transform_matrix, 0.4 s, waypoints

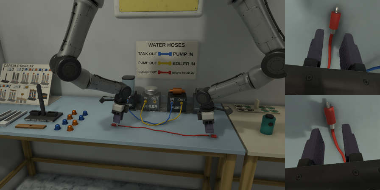R 112 -253 48, -3 -19 -98, -99 12 0, 31. L 165 226 48, 2 19 -98, 99 -12 0, 29. Base. Camera -822 -46 549, 93 13 -34, 13 -99 -1
right matrix: -0.115 -0.993 -0.027 0.112 -0.975 0.118 -0.188 -0.253 0.190 0.005 -0.982 0.048; gripper: 0.031
left matrix: 0.122 0.992 0.021 0.165 0.974 -0.124 0.191 0.226 0.192 -0.003 -0.981 0.048; gripper: 0.029
base: 0.000 0.000 0.000

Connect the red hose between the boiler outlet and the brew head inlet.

right matrix: -0.109 -0.994 -0.019 0.111 -0.975 0.111 -0.191 -0.263 0.192 -0.002 -0.981 0.014; gripper: 0.026
left matrix: 0.122 0.992 0.022 0.167 0.974 -0.124 0.190 0.235 0.191 -0.001 -0.982 0.014; gripper: 0.026
